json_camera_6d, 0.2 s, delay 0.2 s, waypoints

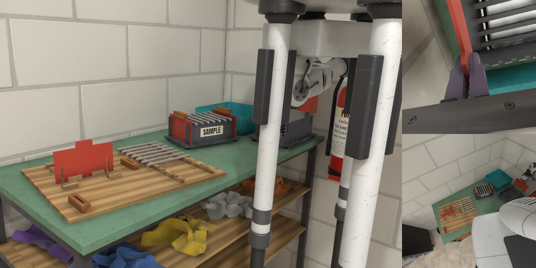R 442 -186 1574, -2 96 26, -66 18 -73, 4. Base. Camera 413, 2 -97 -26
{"arm": {"position": [0.442, -0.186, 1.574], "rotation": [0.747, 0.192, -0.637, -0.664, 0.180, -0.725], "gripper": 0.004}, "base": [0.000, 0.000, 0.000]}

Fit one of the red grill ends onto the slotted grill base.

{"arm": {"position": [0.441, -0.173, 1.577], "rotation": [0.749, 0.192, -0.635, -0.663, 0.184, -0.726], "gripper": 0.000}, "base": [0.000, 0.000, -0.001]}
